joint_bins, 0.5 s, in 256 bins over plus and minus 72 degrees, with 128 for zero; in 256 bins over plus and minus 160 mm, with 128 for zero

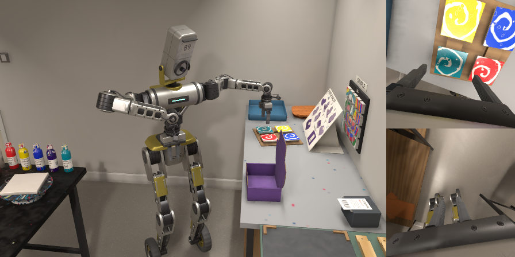R joints 118 39 -118 124 104 -71 77, 349 -133 177, 0 0 -100, 0 -100 0, 26. L joints 99 142 -100 96 83 -87 23, 16 638 104, 0 0 -100, 93 -37 0, 110. Torso joints 436. Base. Camera 1727 -652 961, -84 38 -40, 42 91 -3

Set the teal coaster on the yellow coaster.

128 128 128 128 128 128 128 60 133 128 119 125 124 134 127 255 128 128 128 128
